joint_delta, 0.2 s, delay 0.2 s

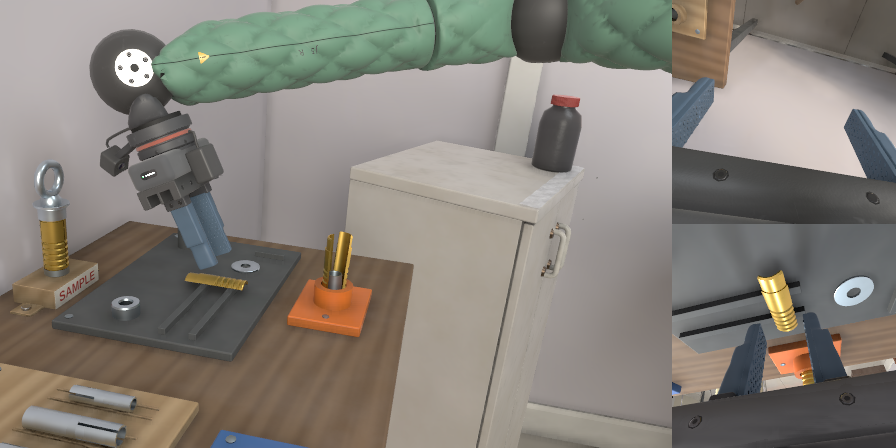R joints 92 57 -103 87 -75 100 32, 759 -460 46, -43 2 -90, -3 -100 0, 32. L joints 96 39 -87 89 94 -97 51, 867 189 238, 0 0 -100, 0 100 0, 110. Torso joints 560. Base. Camera 544 117 302, 12 -94 -33, -98 -16 9

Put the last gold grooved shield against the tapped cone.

R500500500502493494502500 B500500500
